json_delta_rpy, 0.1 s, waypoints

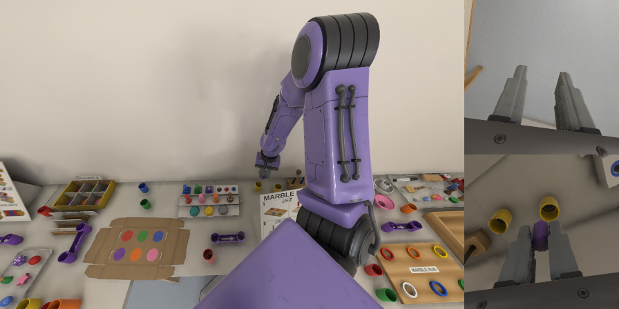R 343 -414 177, 0 0 -100, 77 63 0, 19. L 267 538 160, 0 0 -100, -90 44 0, 33. Base. Head -38 48. Camera 112 -48 765, 53 -41 -74, -62 -79 0

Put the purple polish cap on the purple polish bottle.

{"right": {"position": {"x": 44.7, "y": 58.1, "z": -7.9}, "rotation": {"roll": 0.0, "pitch": -0.1, "yaw": 17.6}, "grip": 0.00}, "left": {"rotation": {"roll": -0.4, "pitch": -0.1, "yaw": -0.5}}, "base": {"forward": 0.2, "left": 0.0, "turn_left": 0.0}, "head": {"pan": 0.2, "tilt": 0.0}}
